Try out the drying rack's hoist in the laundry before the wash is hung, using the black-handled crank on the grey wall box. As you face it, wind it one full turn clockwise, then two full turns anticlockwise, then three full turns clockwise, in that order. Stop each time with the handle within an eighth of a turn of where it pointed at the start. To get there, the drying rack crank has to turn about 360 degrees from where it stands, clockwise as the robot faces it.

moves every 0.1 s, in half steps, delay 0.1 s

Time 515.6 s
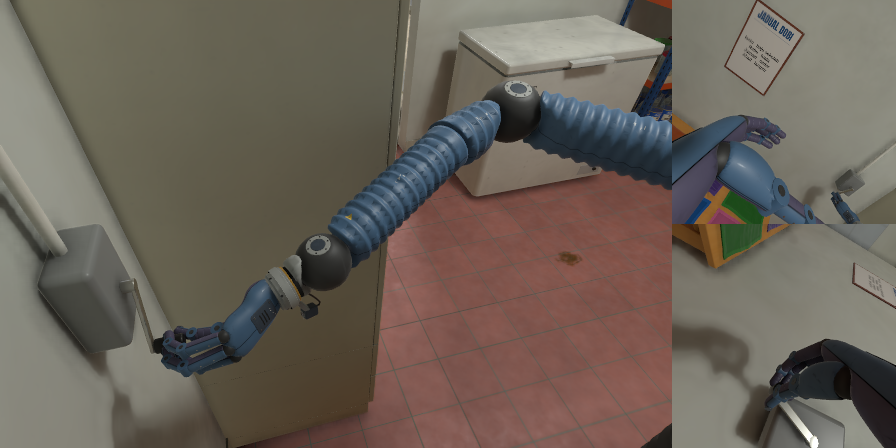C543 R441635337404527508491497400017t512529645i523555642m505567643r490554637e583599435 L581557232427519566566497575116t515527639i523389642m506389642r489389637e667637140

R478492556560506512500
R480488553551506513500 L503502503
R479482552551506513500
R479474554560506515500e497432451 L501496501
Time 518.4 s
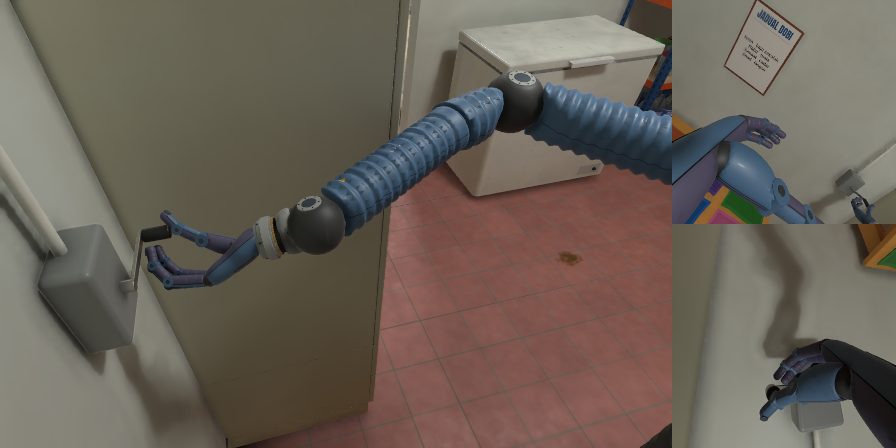C543 R433611367408476531461562432042t514515645i523570642m506573642r490568637e586596439 L581556233427519566566497575116t515527639i523389642m506389642r489389637e667637140

R504486498388500505500m500497500e500602506
R503486500391500505500t500501500i500499500m500497500e503612497
R504486498394500505500e501618487
R503486503394500505500e502626474
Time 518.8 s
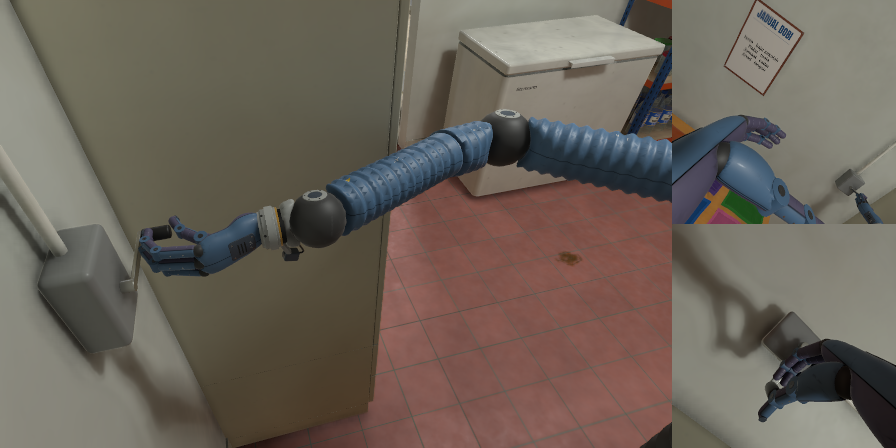C543 R433611366408506540460491409040t515514644i523568642m506569643r490568637e587617442 L581556233427519566566497575116t515527639i523389642m506389642r489389637e667637140

R504490504394500505500e502634460
R503486506391502505500e501636443
R503490508391502505500 L503498500
R502494510390502503500
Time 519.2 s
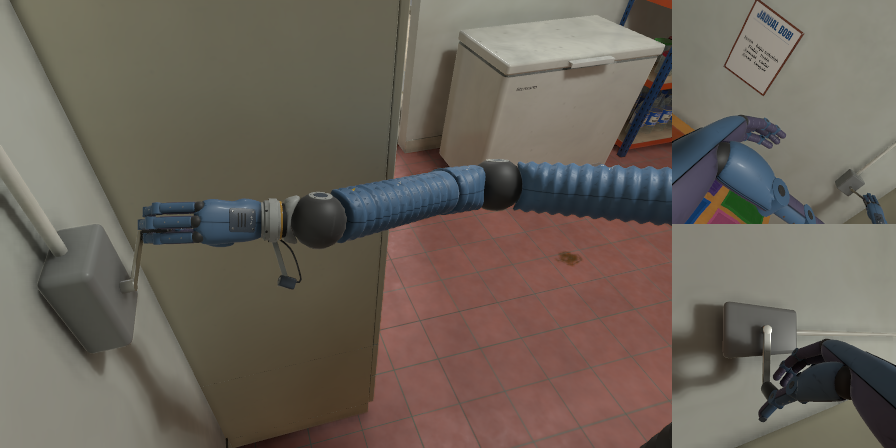C543 R433610366408531525460427444039t515514644i523568642m506569643r490568637e588643435 L581556233427519566566497575116t515527639i523389642m506389642r489389637e667637140

R503492511388502505500
R505494513388504505500e504620367
R505498513388504505500e504602353
R503498511388504505500e503584339
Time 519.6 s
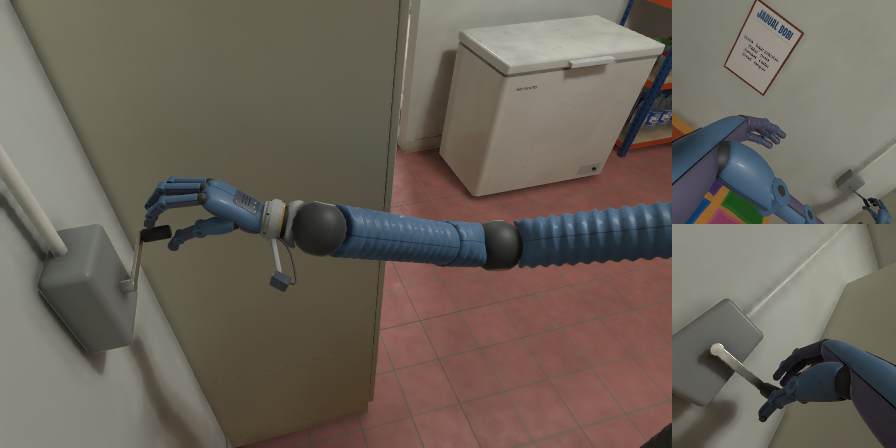C543 R433610367408538495462409517039t515514644i523568642m506569643r490568637e589670414 L581556233427519566566497575116t515527639i523389642m506389642r489389637e667637140

R502504510388504502500e503566330
R503506508388504502500e505544331
R504506507388504502500e503522363
R503506506388504502500e499504422
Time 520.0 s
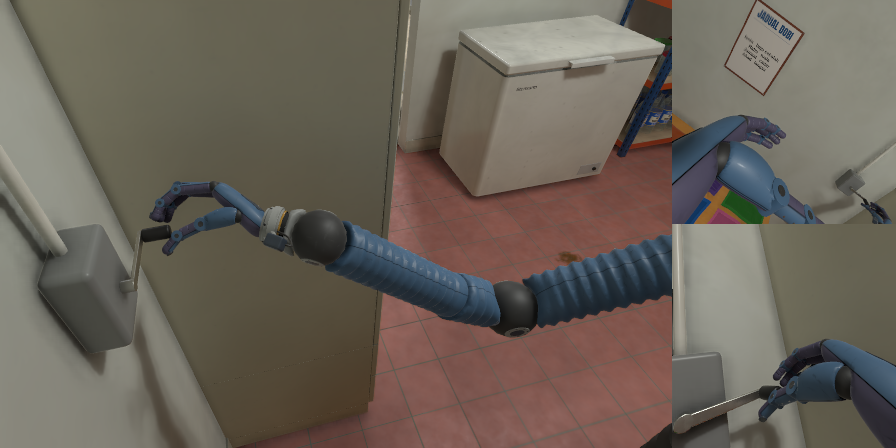C543 R433611367407520469463452579039t515514644i523568642m506569643r490568637e589684382 L581556232427519566566497575116t515527639i523389642m506389642r489389637e667637140

R503506506388504502500e495494473
R503504506388504502500e493490490 L502496507
R503504503388502502500e491488495
R500504497388500502500e491488475
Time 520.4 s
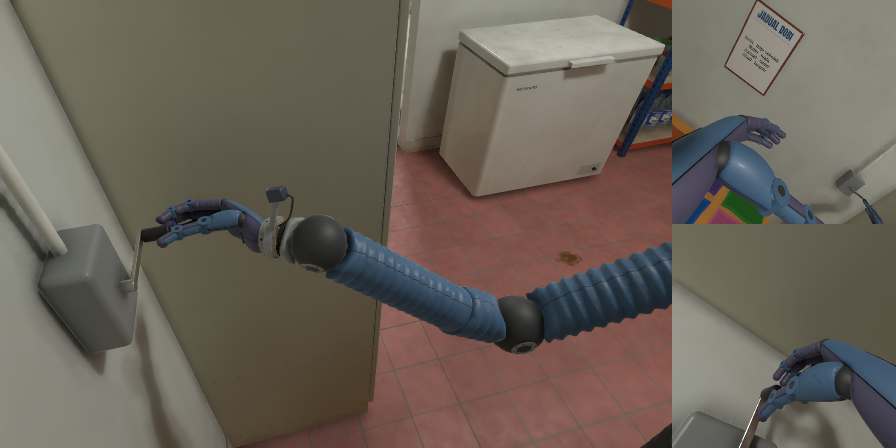C543 R433611367406489466465527590039t515514644i523568642m506569643r490568637e589684373 L581556232427518566566497575116t515527639i523389642m506389642r489389637e667637140

R498500496390500501500e492484429 L501496501
R498500493398502500500 L503496500
R500498492408502501500e497476398
R500496494428502501500e499474411
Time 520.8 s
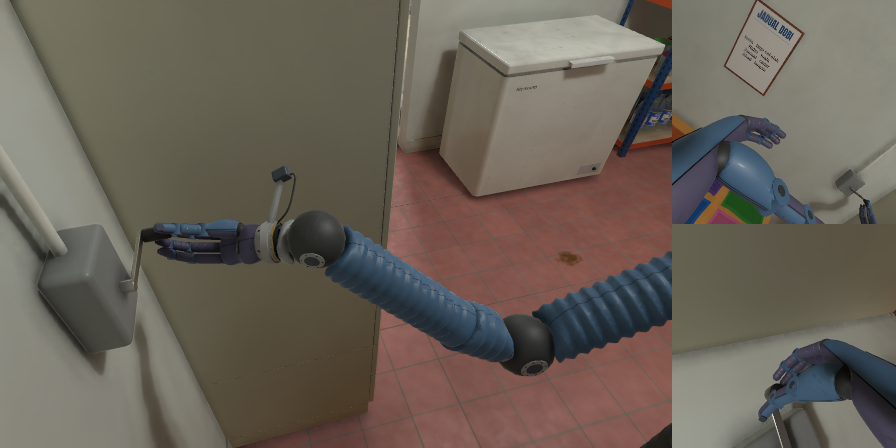C543 R433611367407467485464582544039t515514644i523568642m506569643r490568637e588682360 L581556232427518566566497575116t515527639i523389642m506389642r489389637e667637140

R500498500450500500500
R500498503473500499500
R500498506490502499500
R502496504
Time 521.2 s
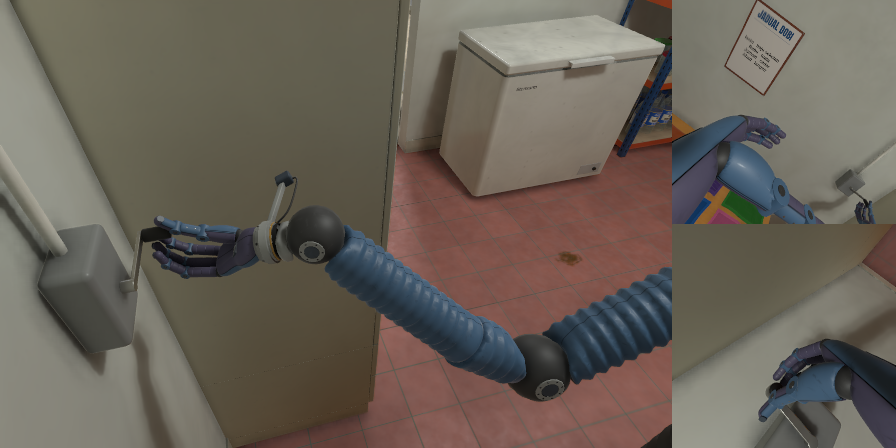C543 R432611367407463497463592515039t515514644i523568642m506569643r490568637e588678346 L581556232427518566566497575116t515527639i523389642m506389642r489389637e667637140

hold
hold
hold
hold
R502498504
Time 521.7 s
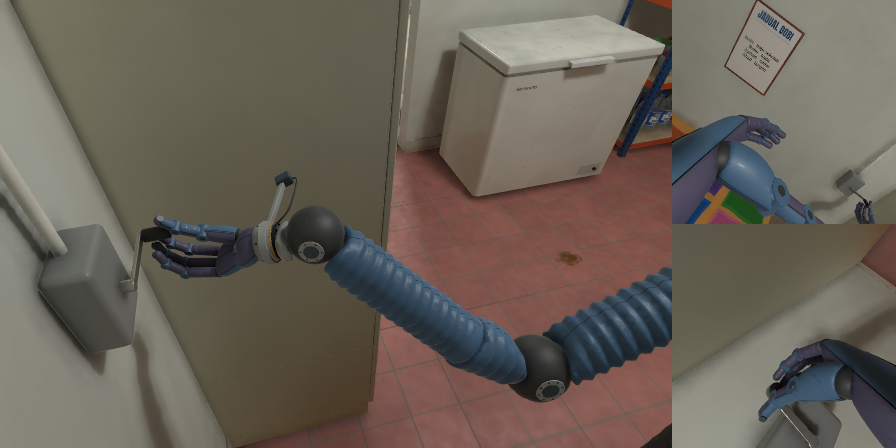C543 R432611367407464497464592515039t515514644i523568642m506569643r490568637e588677345 L581556232427518566566497575116t515527639i523389642m506389642r489389637e667637140

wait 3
Rt500503500i500497500m500496500r500497500
Rt500505500i500495500m500494500r500495500
Rt500505500i500495500m500494500r500495500
Rt500505500i500495500m500494500r500495500
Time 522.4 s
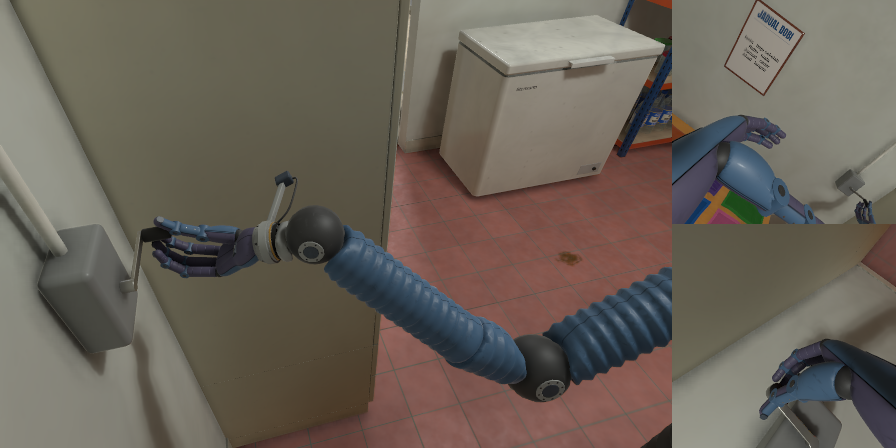C543 R432611367407464497464592515031t515518644i523564642m506564643r490565638e588677346 L581556232427518566566497575116t515527639i523389642m506389642r489389637e667637140

R502498504t500499500i500495500m500494500r500495500
Ri500495500m500499499r500495500
Ri500494500r500495500
Rt500504500i500498499m500497498r500495500
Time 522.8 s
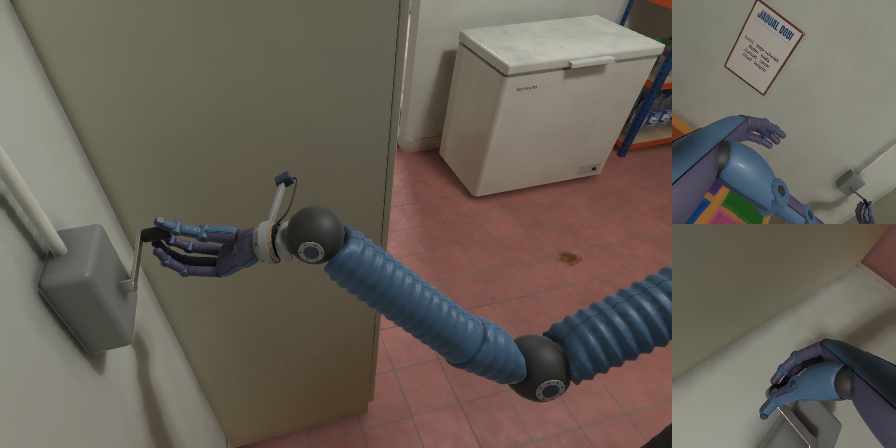C543 R432611367407464497464592515029t515517644i523559643m506561643r490558638e588677346 L581556232427518566566497575116t515527639i523389642m506389642r489389637e667637140

Rt501522500i498490495m500492497r500496500
Rt502535498i497484492m500489496
R502490504506500503500m500488496
R500476503520498508500i498483493m500486495r500499500
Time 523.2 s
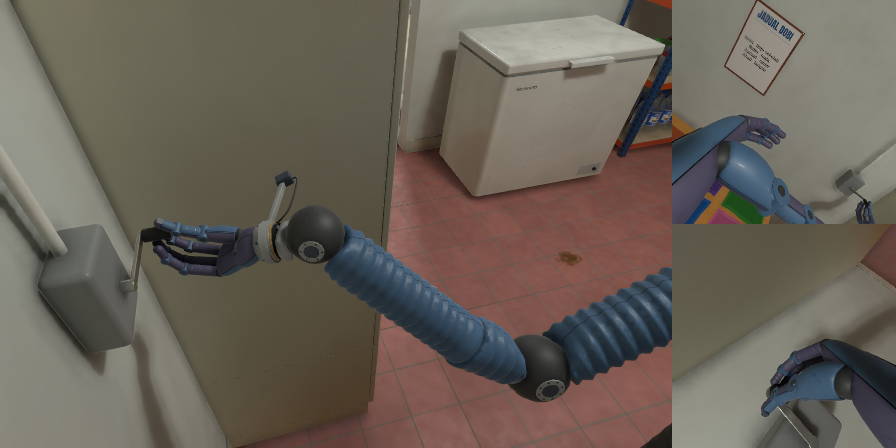C543 R432611367407464497464592516024t514522645i523558642m506562643r490554638e588677346 L581556232427518566566497575116t515527639i523389642m506389642r489389637e667637140

R500454500540498513500t503535497i497480492m500483494
R503426491564500522500t503539495i496478490m500482493e491502563
R506412479583498529500t504544494i496476489m500480492e488502585
R510412460599498529500e489500602 L503496503
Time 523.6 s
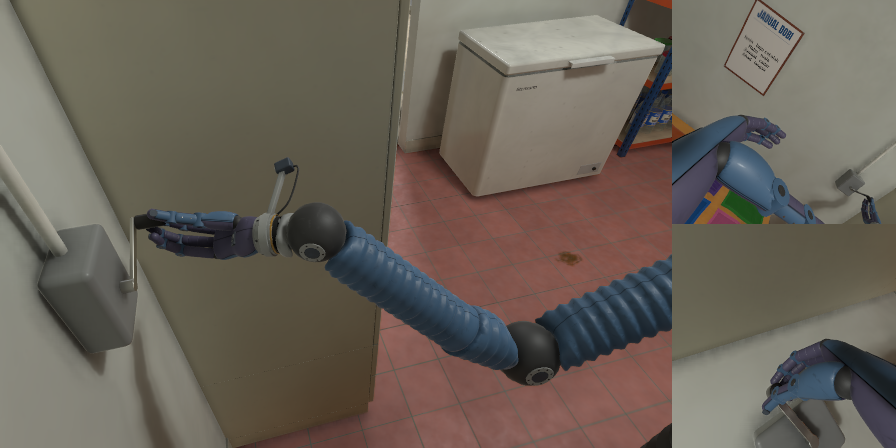C543 R433601365410459482456576547023t514523645i523558642m506563643r490553637e587679354 L581556232427518566566497575116t515527639i523389642m506389642r489389637e667637140

R514420444606498531500i496476489e489494611
R518434429610496532500m499477491e489486614
R520452417611496531500e489476616
R521472407611496531500e491466618
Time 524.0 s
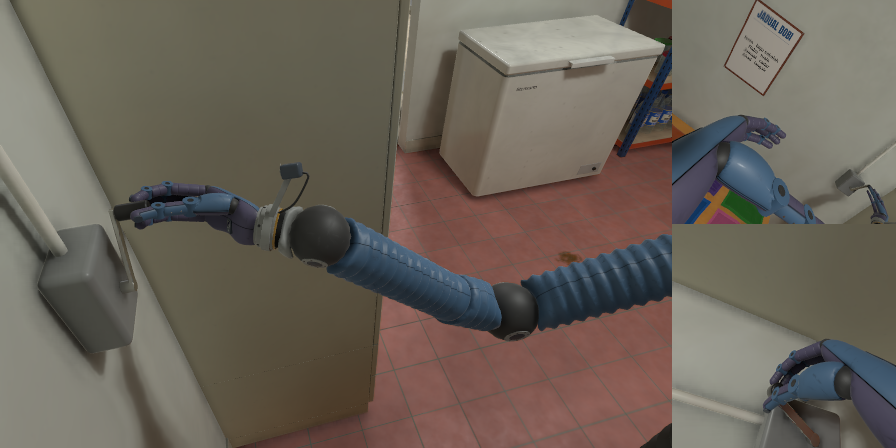C543 R437587351417470452447512584020t513526646i524557642m506565643r490553637e585678376 L581556233427519566566497575116t515527639i523389642m506389642r489389637e667637140

R521494405611494531500t507540493m500477490e492454616
R521516405611492528500e492442613
R518536410613494526500e492428611
R516556419613494526500e492414608
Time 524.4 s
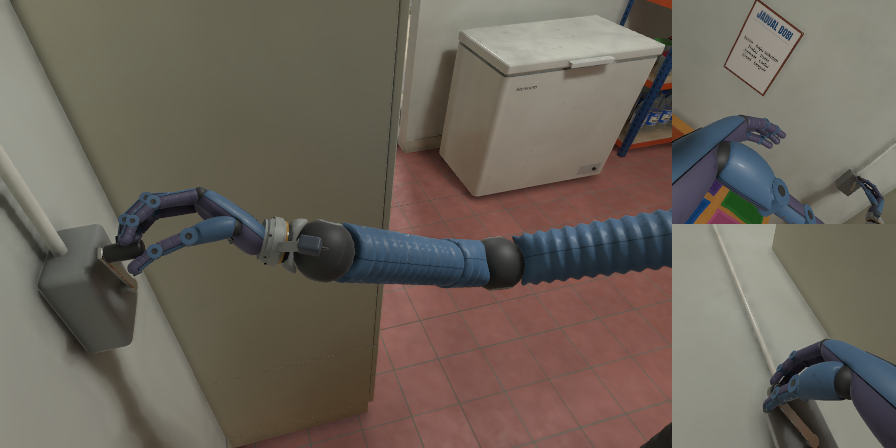C543 R441588332420501439452437562020t514526646i524557642m505564643r490553637e584669400 L581556233427519566566497575116t515527639i523389642m506389642r489389637e667637140

R512572432611494525500e492396605
R508586447613496523500
R503592467611496522500 L501498499
R498594487607496521500
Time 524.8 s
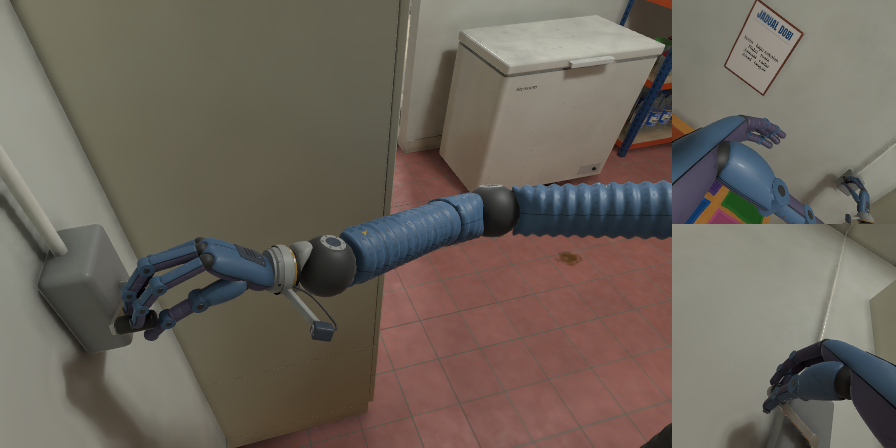C543 R444605320417530454469405493021t513525646i523557642m506564643r490553637e583650422 L581556233427519566566497575116t515527639i523389642m506389642r489389637e667637140

R493594507602498519500e496372548
R489588523600500517500e497378533
R486578536595502515500t508541493e495372520
R483568550591502517500e496368510
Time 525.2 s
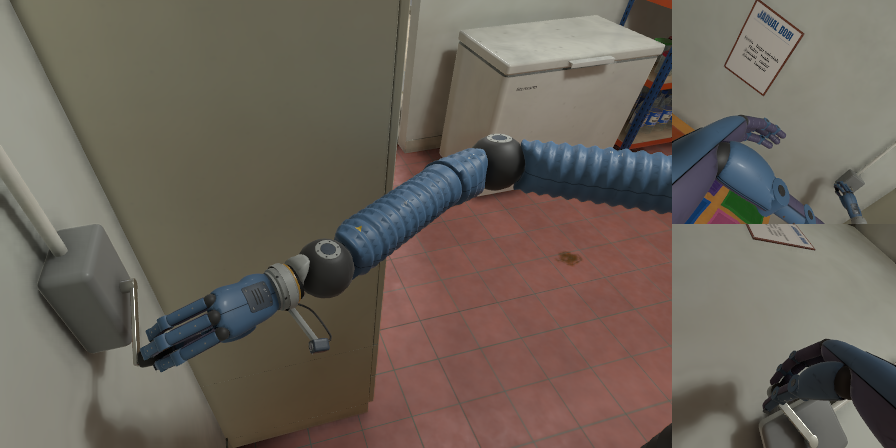C543 R444623322410540481484431429021t514525646i523557642m506564643r490553637e583626433 L581556232427518566566497575116t515527639i523389642m506389642r489389637e667637140

R481560561590502516500e497366500 Le499506501
R478544567590504516500e498364484
R477536577585506517500e496374475
R479518569575504516500i496478490e498386468
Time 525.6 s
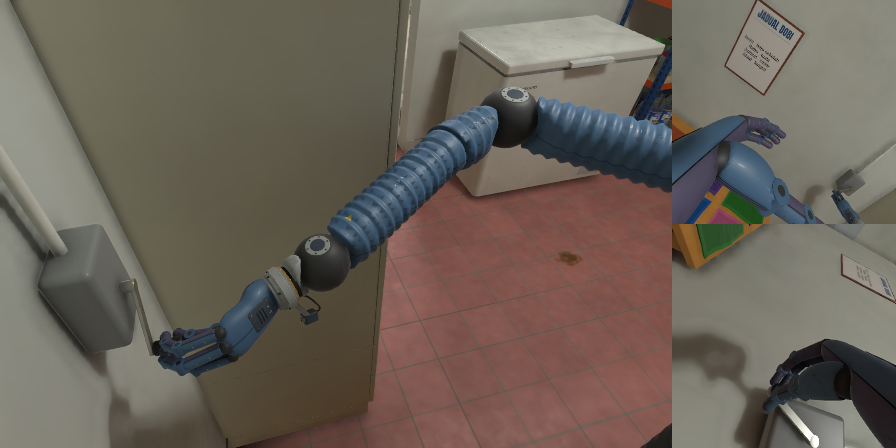C543 R441634334405530505490487401021t514525646i524557642m506564643r490553637e583602435 L581557232427519566566497575116t515527639i523389642m506389642r489389637e667637140

R481506564564506514500
R482498554553506511500
R485492551550506511500
R483486553554506512500e497428451
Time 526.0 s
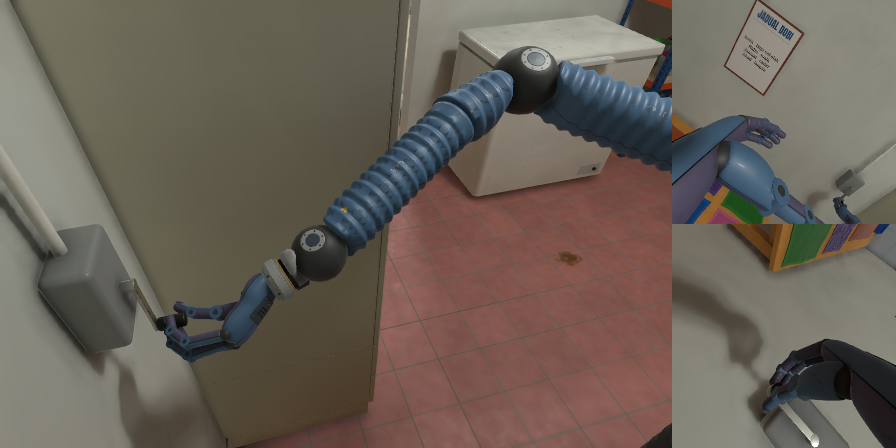C543 R438635346402515515490531405021t514525646i524557642m506564643r490553637e584581431 L581556232427518566566497575116t515527639i523389642m506389642r489389637e667637140

R482480560561506516500e497440453
R481466567574506520500e499452460
R481452570587506524500e499466469
R481434567596506527500e498484482
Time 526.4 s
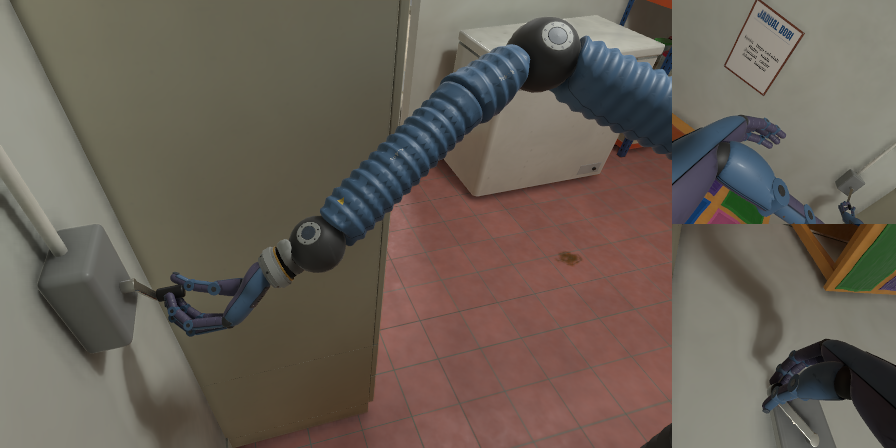C543 R435630358402493518483572432021t514525646i524557642m506565643r490553637e585567424 L581556232427518566566497575116t515527639i523389642m506389642r489389637e667637140

R483424556600504528500t509541493e496504496
R488418539593504527500e493520504 L503496503
R492422526581504524500e493526507
R495440511559504519500e490532505
